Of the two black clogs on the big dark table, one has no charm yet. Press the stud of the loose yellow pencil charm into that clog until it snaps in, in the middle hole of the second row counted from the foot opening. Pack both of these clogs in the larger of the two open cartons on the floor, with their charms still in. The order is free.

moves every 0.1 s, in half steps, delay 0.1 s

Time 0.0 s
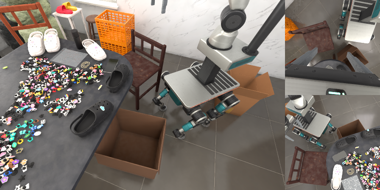C552 R526591496500600500542500409128e600494456

hold
R500504500
R500512500e500512500
R500526500e500528500
R500542500e500544500
R500554500e498552501
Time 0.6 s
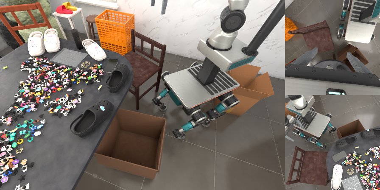C552 R526594496500600500542500409128e600498457

R500564500e498554501
R500564500e498554501
R500558500e498554501
R500554500e500552500
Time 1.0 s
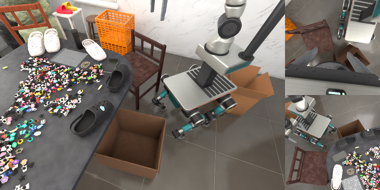C552 R526604496500600500542500409128e600507457

R500552500e500552500
R500550500e500552500
R500552500e500552500
R500548500e502552499
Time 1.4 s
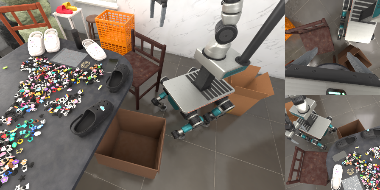C552 R526613496500600500542500409128e600517457

R500552500e500552500
R500552500e500552500
R500550500e500552500
R500552500e500552500
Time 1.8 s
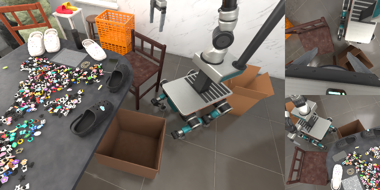C552 R526622496500600500542500409128e600526457

R500548500e502552499
R500542500e504552498
R500528500e504540498
hold
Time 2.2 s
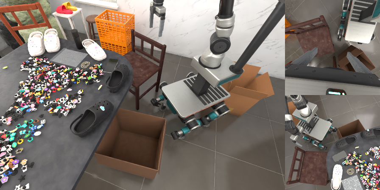C552 R526630496500600500542500409128e600534456

hold
hold
hold
hold
hold
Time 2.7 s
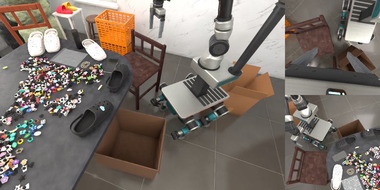C552 R526631496500600500542500409128e600535456

R483502481497514499492
R465502461495528498475
R437502432490550498500
R419502411488564499481
R400502393486578498500
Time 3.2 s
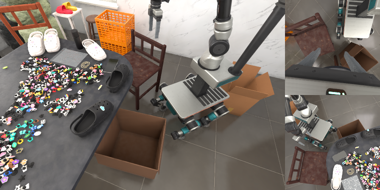C552 R519631489500600496524496403092e594537456

R394502385486584498482
R389504383485586496500
R388506381484586498483
R386508382483588497500
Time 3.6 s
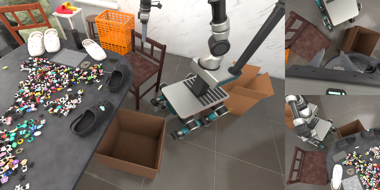C552 R500632470499599489475489404056e582542453

R386510382483588497496
R386512382480588489500
R388516381476586486495
R390518380471584484500
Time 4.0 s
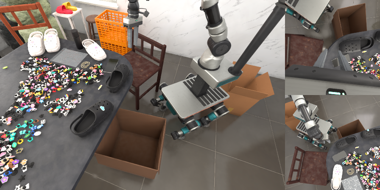C552 R481633449495598480430482431040e567551447

R389520378470584483495
R388522381470584483500
R387524384470584481496
R393524392473580484500
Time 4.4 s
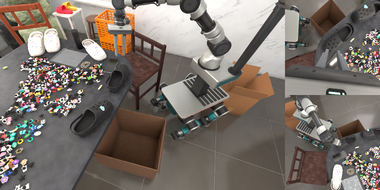C552 R461637429492594467404484477031e552567443

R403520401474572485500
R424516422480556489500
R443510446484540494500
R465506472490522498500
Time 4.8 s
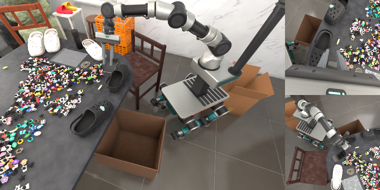C552 R446640413486590459402493518031e543582440

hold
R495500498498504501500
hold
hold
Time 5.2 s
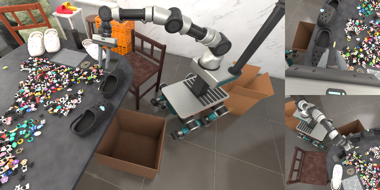C552 R443641410484589457403494525031e542583440

hold
R493514490498502501497
R486530478494506501495
R478554460489510500500
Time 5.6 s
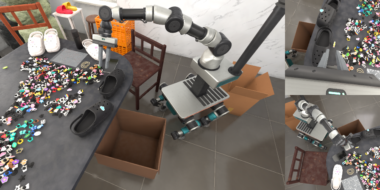C552 R442642409483589457404494526026e542584440

R471568449487512501500
R470576443487512501500
R469576446488512503500
R474570452
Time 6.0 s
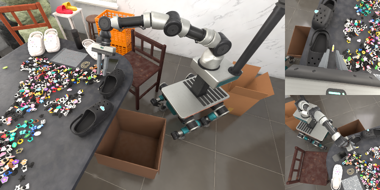C552 R438653401480585452405496532026e540590438

R480564459495506502497
R486564463
R489556470500500500500
R493536484
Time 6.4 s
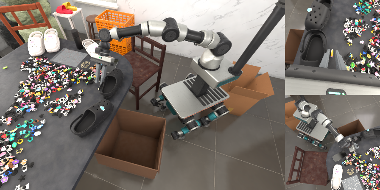C552 R434663394477584450407496536023e537598436

R496514491
hold
hold
hold
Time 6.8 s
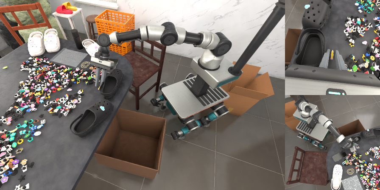C552 R433666393478584450406496535023e537600435

R497502499
R497506499
R498510501
R498514501
R500500500
R498500501
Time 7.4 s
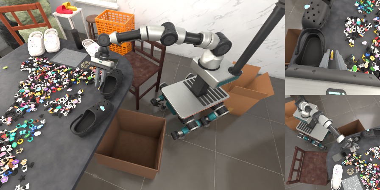C552 R433666393477584450407496535023e537600435

hold
R498500501
hold
hold
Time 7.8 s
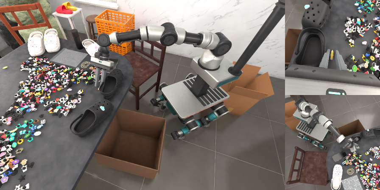C552 R433666393477584450406496535023e537600435

R498496501
R498492501
hold
hold
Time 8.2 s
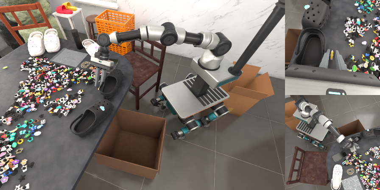C552 R433665393477584450407496535023e537600435

hold
R500500500500500500487
hold
hold
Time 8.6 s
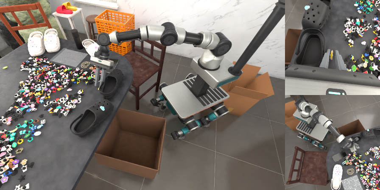C552 R433665393477584450407496535010e537600435

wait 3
R503500501500500500514
R506500499
R510498498
R512498497
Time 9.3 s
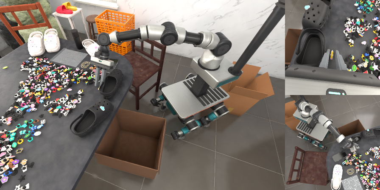C552 R434665393477584450407496535024e537598435

R514500498
R513502499
hold
hold
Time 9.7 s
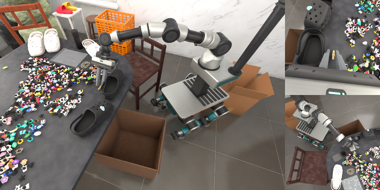C552 R436665393477584450407496535024e539594434

R496500500
R487500501
R483500501
R484500503
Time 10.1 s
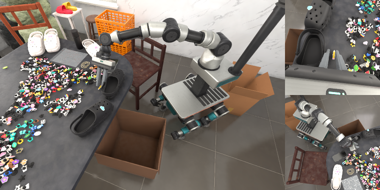C552 R435665393478584450407496535024e538597435

hold
hold
hold
hold
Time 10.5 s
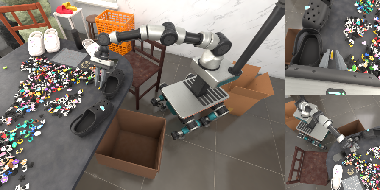C552 R433665393477584450407496535024e537600435

hold
R498502501
R498506501
R498510501
R500512500
R500512500
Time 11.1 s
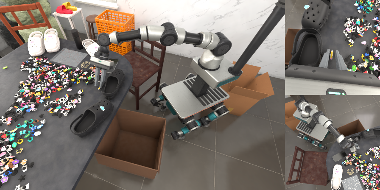C552 R433666393477584450407496535024e537601435

R500512500
R500512500
R500512500
R500512500
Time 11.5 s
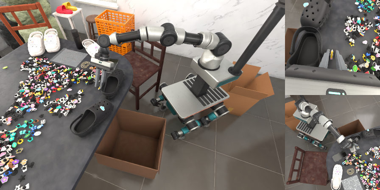C552 R433668393477584450407496535024e536602435

R500510500
R500510500
R500510500
R500514500
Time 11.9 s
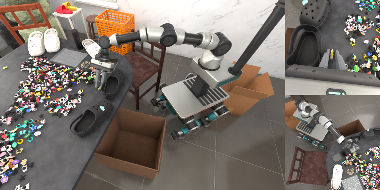C552 R433669393477584450407496535024e536602435

R500500500
hold
hold
hold
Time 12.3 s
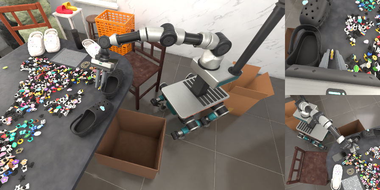C552 R433669393477584450407496535024e536602435

hold
hold
R500496500
R500492500
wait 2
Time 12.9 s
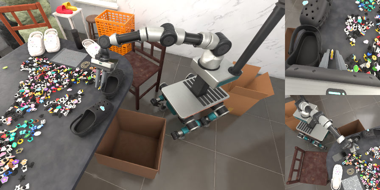C552 R433669393477584450407496535024e536601435

hold
R500500500500500500486
hold
hold
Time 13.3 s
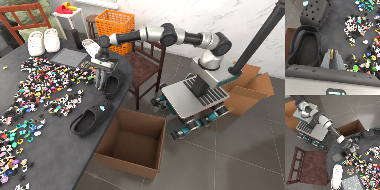C552 R433668393477584450407496535012e536601435

R500500500500500500497
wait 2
R503478503
R507456506
R511422510
R515406515
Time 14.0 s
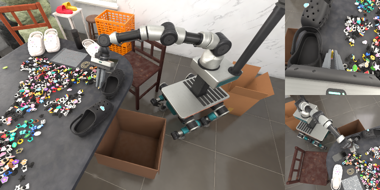C552 R434664394477584450407496535012e538597436

R521396528497498499500
R525402541492496501500
R527424556482492504500
R530446563472488506500
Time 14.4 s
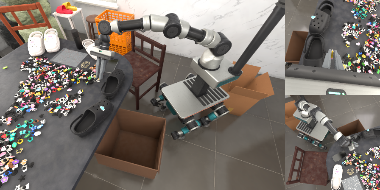C552 R437647399477582448406496534012e542584440

R532468571466486508500
R530480572466486508500
R525486561472488506500
R518492545480490504500
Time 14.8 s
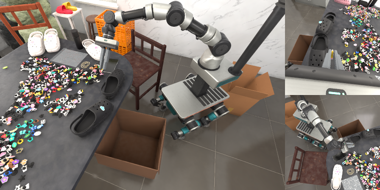C552 R442641411478570432404497528012e545578453

R511496524488494503500
hold
hold
R501500502
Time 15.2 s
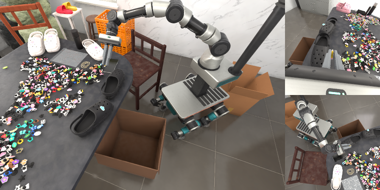C552 R444640415479565426403497525012e545578457

hold
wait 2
R518502496496500500500
R540506491490498502500
R565508484484498503500
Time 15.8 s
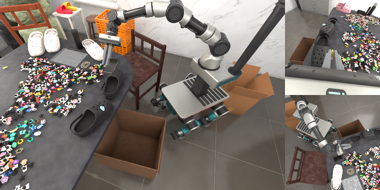C552 R446641415479564426403497525012e547576458

R577510481482496504500
R569516483484498503500
R550520484490498502500
R527528486494498501500
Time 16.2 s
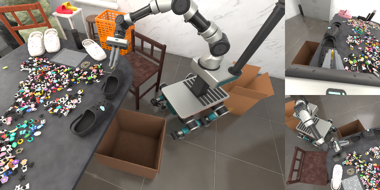C552 R457643412479555420403497524012e553567461

R512528488
R504522494
hold
hold
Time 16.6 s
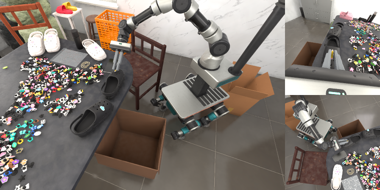C552 R460647410479554418403497523012e552568461

R500502500500500500494
hold
hold
hold
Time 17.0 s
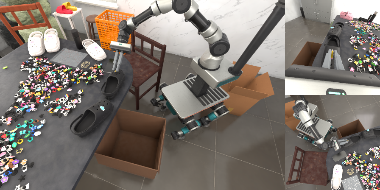C552 R460647410479554418403497523011e552568461

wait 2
R499502498
R497506497
R497508499
R499508503
R502504505
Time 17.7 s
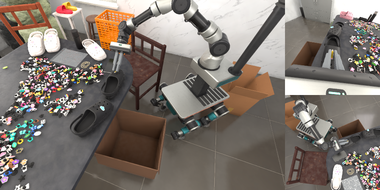C552 R460648410479554418403497523011e552569461

R502502505
R502502505
R501502506504500498500
R501504502515500495500
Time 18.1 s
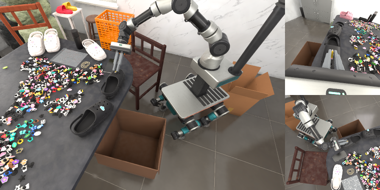C552 R460649411479554418403497523011e552569461

R499504498526500495500
R498506496524500496500
R499504498514500498500
hold
